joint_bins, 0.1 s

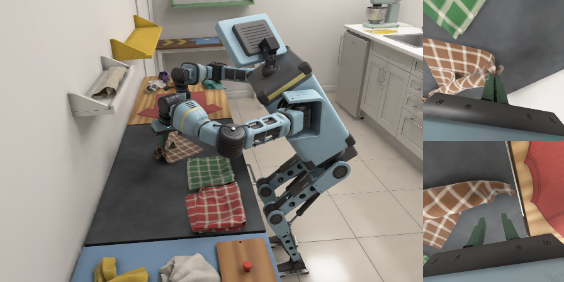R joints 122 38 -77 94 90 -103 63, 551 -206 891, -1 -2 -100, -12 -99 2, 35. L joints 122 36 -74 85 -96 86 -8, 637 175 914, 24 -21 -95, 82 57 9, 3. Torso joints 302. Base. Camera 481 1492 1600, -4 -88 -46, -100 6 -4

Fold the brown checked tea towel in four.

131 119 124 130 130 131 151 80 128 128 128 128 128 128 128 1 128 128 128 128
